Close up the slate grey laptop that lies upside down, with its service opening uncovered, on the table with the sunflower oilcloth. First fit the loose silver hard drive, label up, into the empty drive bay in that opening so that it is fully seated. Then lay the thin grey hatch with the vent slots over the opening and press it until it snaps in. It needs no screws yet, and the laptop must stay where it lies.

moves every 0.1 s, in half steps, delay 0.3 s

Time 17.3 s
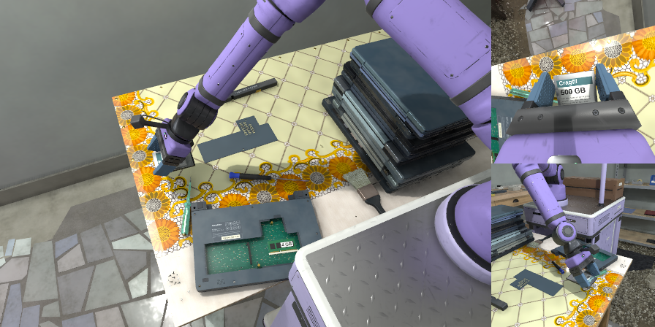C557 R450680366442579480467499594069e551561392

R569502414499510506500
R568502417499508506500
R568502417497508507500
R567502418497510507500
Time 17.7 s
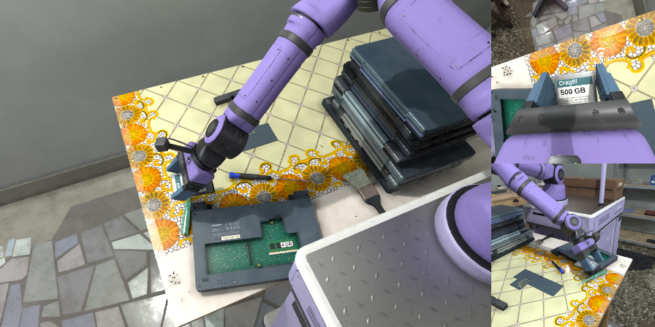C557 R465679348436575484474499597069e565578407

R567504415499510506500
R567510415500508503500
R561514424500504503500
R549518441
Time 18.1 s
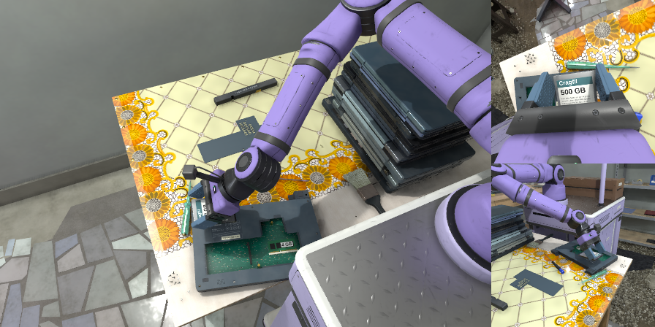C557 R479678331431572487481499598069e570594411

R532520462
R519520479
R510518490
R505512497
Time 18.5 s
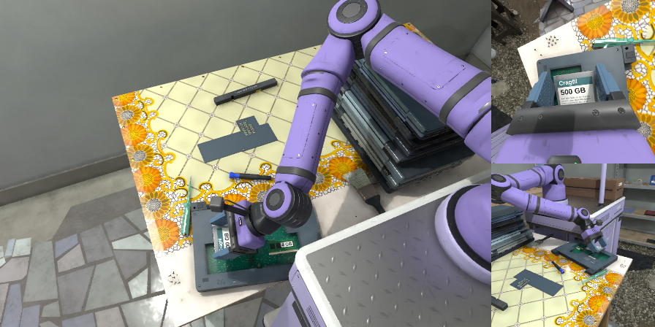C557 R491681315429570490485499599069e566607409

R502508499
hold
hold
hold
